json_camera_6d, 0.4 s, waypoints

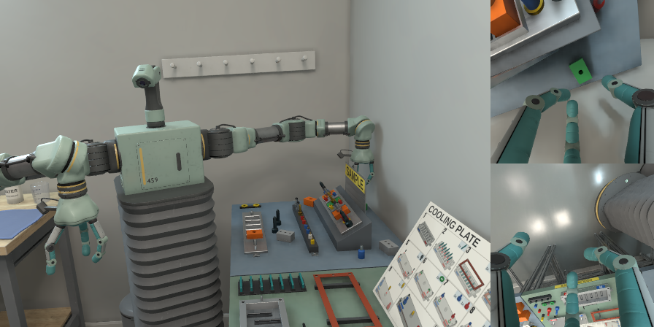R -372 213 913, 6 97 25, 69 -22 68, 72, tips 0 -76 147, 24 14 147, -24 14 146. L 494 79 1674, 5 97 24, -17 -23 96, 37, tips 0 56 147, 10 -6 147, -10 -6 147. Base. Camera 1502, -6 -97 -25
{"right": {"position": [-0.372, 0.213, 0.913], "rotation": [-0.717, -0.134, 0.685, 0.695, -0.221, 0.684], "gripper": 0.072, "thumb": [0.000, -0.076, 0.147], "index": [0.024, 0.014, 0.147], "middle": [-0.024, 0.014, 0.146]}, "left": {"position": [0.494, 0.079, 1.674], "rotation": [-0.985, 0.090, -0.149, -0.166, -0.232, 0.959], "gripper": 0.037, "thumb": [0.000, 0.056, 0.147], "index": [0.010, -0.006, 0.147], "middle": [-0.010, -0.006, 0.147]}, "base": [0.000, 0.000, 0.000]}

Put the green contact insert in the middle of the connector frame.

{"right": {"position": [-0.372, 0.213, 0.913], "rotation": [-0.717, -0.133, 0.685, 0.695, -0.222, 0.684], "gripper": 0.072, "thumb": [0.000, -0.076, 0.146], "index": [0.025, 0.014, 0.146], "middle": [-0.025, 0.014, 0.146]}, "left": {"position": [0.503, 0.179, 1.700], "rotation": [-0.984, 0.097, -0.146, -0.165, -0.234, 0.958], "gripper": 0.037, "thumb": [0.000, 0.057, 0.146], "index": [0.010, -0.006, 0.147], "middle": [-0.010, -0.006, 0.147]}, "base": [0.000, 0.000, 0.000]}
